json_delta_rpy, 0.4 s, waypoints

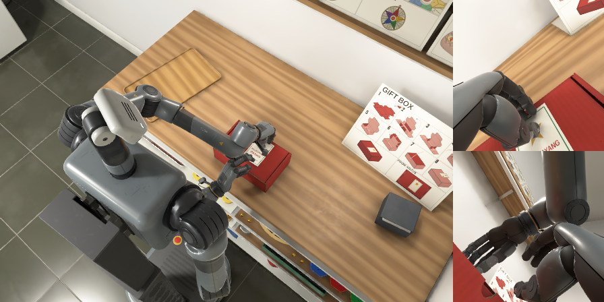R 424 -122 954, 86 -45 -22, 28 7 96, 34, tips 17 22 124, 26 72 124, 6 73 124, -13 40 67. L 549 -117 919, 2 -1 -100, -100 8 -2, 11, tips 18 -34 122, 25 -62 124, 6 -62 124, -14 -63 121. Base. Camera -131 -463 2245, 37 30 -88, 58 -81 -3

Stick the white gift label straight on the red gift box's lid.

{"right": {"position": {"x": -8.9, "y": -93.4, "z": 23.1}, "grip": 0.90, "thumb": {"thumb_x": 0.1, "thumb_y": -27.4, "thumb_z": 0.0}, "index": {"index_x": 2.6, "index_y": 26.8, "index_z": 0.7}, "middle": {"middle_x": 0.0, "middle_y": 27.8, "middle_z": 0.1}, "ring": {"ring_x": -0.1, "ring_y": 0.2, "ring_z": 0.0}}, "left": {"position": {"x": -23.7, "y": 4.6, "z": 7.5}, "rotation": {"roll": 0.5, "pitch": -1.3, "yaw": 0.7}, "grip": 0.18, "thumb": {"thumb_x": -0.7, "thumb_y": 2.9, "thumb_z": 0.7}, "index": {"index_x": 0.0, "index_y": -4.1, "index_z": 1.4}, "middle": {"middle_x": 0.0, "middle_y": -1.0, "middle_z": 0.6}, "ring": {"ring_x": -0.3, "ring_y": 0.1, "ring_z": 0.0}}}
